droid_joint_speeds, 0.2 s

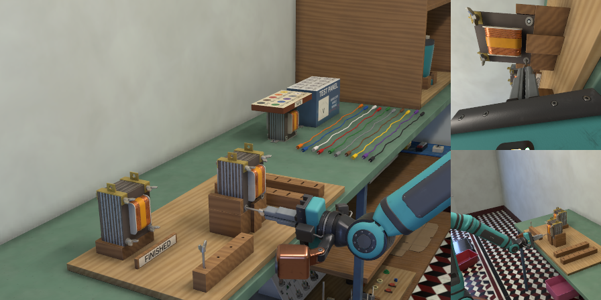R joints -19 -4 139 13 -47 -116, 684 179 87, 99 17 3, 7 -28 -96, 2. Base. Camera -61 1214 653, 61 -73 -31, -77 -64 -3

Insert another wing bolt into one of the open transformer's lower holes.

[0.03, 0.11, -0.12, -0.04, 0.01, 0.03, 1.00, 0.000, 0.000, 0.00]
